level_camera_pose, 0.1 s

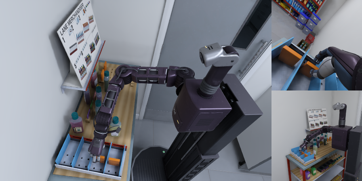R -83 854 326, -2 100 -9, -23 -9 -97, 25, tips 13 21 104, 20 58 106, 5 59 105, -8 34 55, -17 33 50. Base. Camera 954, 9 73 68, 99 -12 0
R479713332498600491477491403025t500500500i500500500m500500500r500500500l500500500 B500500500

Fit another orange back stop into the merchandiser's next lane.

R479705333498600492476492403027t500498500r500500501
